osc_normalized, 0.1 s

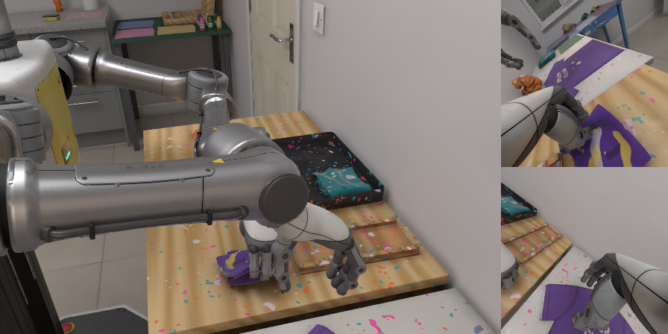R 514 -497 981, -8 1 -100, 100 0 -8, 59, tips 12 13 134, 25 88 135, 7 88 135, -11 89 131. L 476 -305 840, -1 9 -100, -1 100 9, 2, tips 18 -44 132, 24 -62 134, 6 -63 134, -11 -60 131. Base. Camera 350 -932 1427, 17 85 -49, 98 -22 -4

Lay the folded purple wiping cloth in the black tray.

[0.000, 0.000, 0.000, 0.000, 0.000, 0.000, -0.14, 0.000, 0.000, 0.000, 0.000, 0.000, 0.000, 0.000, 0.000, 0.000, 0.000, 0.000, 0.000, -0.005, 0.017, 0.056, 0.008, -0.011, 0.000, 1.00, 0.000, 0.000, 0.000, 0.000, 0.000, 0.000, 0.000, 0.000, 0.000, 0.000, 0.000, 0.000, 0.000, 0.000, 0.000]
